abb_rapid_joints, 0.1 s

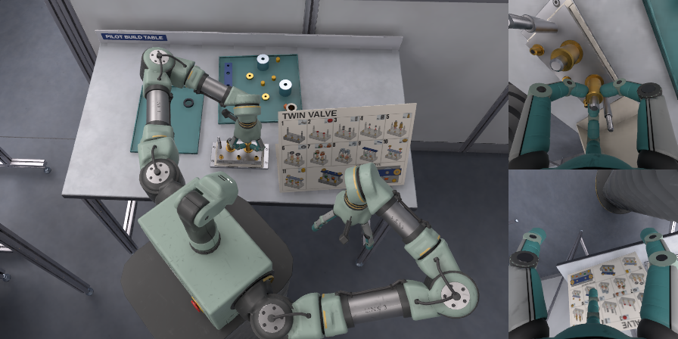R joints 104 37 -77 127 -111 124 140, 355 -141 289, 0 0 -100, 0 100 0, 142, tips 0 -82 147, 71 41 147, -71 41 147. L joints 93 62 -110 125 -126 90 80, 383 306 69, -1 1 -100, 72 69 0, 18, tips 0 19 132, 15 -8 132, -14 -7 132. Torso joints 440. Base. Camera -85 -329 1436, 28 36 -89, 77 -64 -2
T_ROB_R: MoveAbsJ [104.5,37.3,-77.1,127.0,-110.9,124.1,139.6], vmax, fine, tool0;
T_ROB_R: g_MoveTo 142.1;
T_ROB_R: Set_thumb [0.0,-81.8,146.7];
T_ROB_R: Set_index [70.7,40.8,146.7];
T_ROB_R: Set_middle [-70.7,40.8,146.7];
T_ROB_L: MoveAbsJ [93.1,62.4,-110.4,124.8,-125.9,90.1,80.4], vmax, fine, tool0;
T_ROB_L: g_MoveTo 18.2;
T_ROB_L: Set_thumb [0.0,19.3,132.0];
T_ROB_L: Set_index [14.6,-8.0,132.4];
T_ROB_L: Set_middle [-13.5,-7.2,132.0];
Set_torso [439.9];
Set_base [0.0,0.0,0.0];

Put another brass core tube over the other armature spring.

T_ROB_L: MoveAbsJ [93.0,62.4,-110.4,124.7,-125.8,90.0,80.4], vmax, fine, tool0;
T_ROB_L: g_MoveTo 3.3;
T_ROB_L: Set_thumb [0.0,17.3,131.5];
T_ROB_L: Set_index [11.6,-5.5,131.0];
T_ROB_L: Set_middle [-11.5,-6.2,131.0];
